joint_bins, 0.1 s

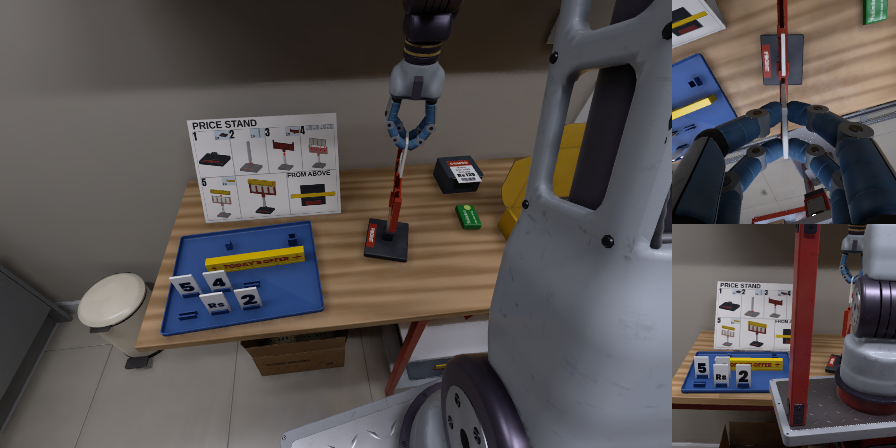R joints 14 20 105 -1 55 103, 701 -127 1164, -1 -1 -100, -45 -89 1, 0, tips 18 -6 146, 18 8 146, -18 8 146, -18 -6 146. Torso joints 534. Base. Head -17 47. Camera 213 167 1505, 65 -19 -73, -29 -96 0

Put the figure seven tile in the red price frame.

128 129 128 128 127 128 0 128 128 128 128 128 128 128 128 128 128 128 128 128 128 128 128 128 128
